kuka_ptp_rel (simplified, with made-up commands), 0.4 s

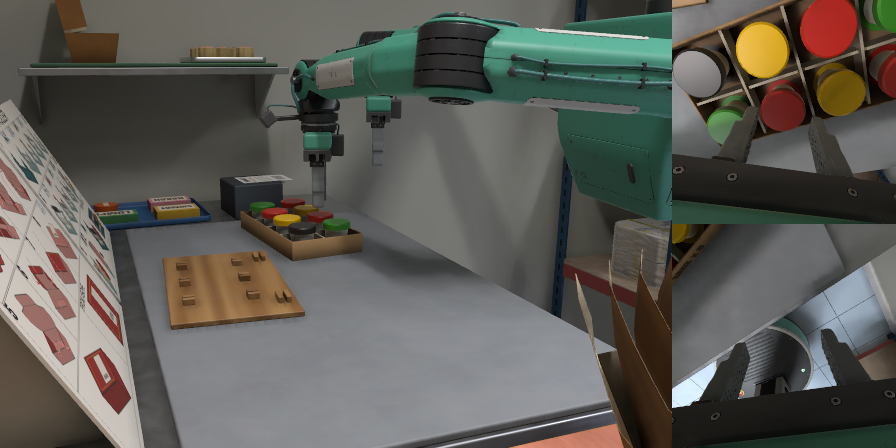R joints 121 69 -116 127 -79 87 -110, 445 -326 145, 0 0 -100, -24 -97 0, 70. L joints 96 -11 -98 64 99 -85 61, 585 -196 92, 0 0 -100, -22 -98 0, 50. Torso joints 519. Base. Camera 770 993 332, -17 -96 -23, -98 18 0

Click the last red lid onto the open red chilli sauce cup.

R: PTP_REL {A1 2.73, A2 4.17, A3 2.44, A4 2.50, A5 2.53, A6 4.72, A7 -0.60}
R: GRIP(85.2)
L: PTP_REL {A1 5.60, A2 0.61, A3 4.10, A4 -1.59, A5 3.45, A6 -5.83, A7 -1.62}
L: GRIP(85.1)
